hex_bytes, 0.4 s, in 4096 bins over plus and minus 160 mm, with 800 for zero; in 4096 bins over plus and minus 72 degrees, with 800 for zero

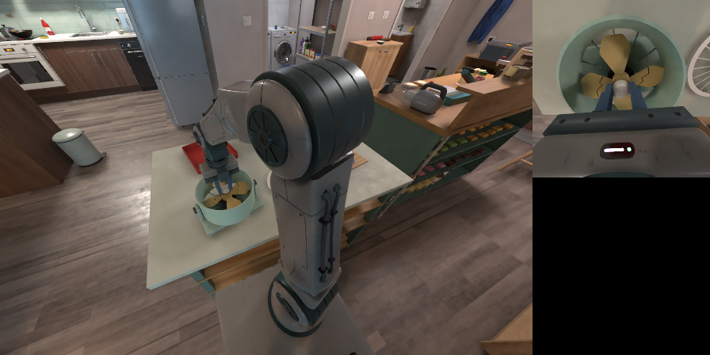R -147 481 411, 0 100 1, 87 0 49, 29. Base. Head -22 46. Camera 599, 0 72 69, 100 0 0

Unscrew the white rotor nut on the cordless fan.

8007FE80D7FF7FE77EFFF800800800800800
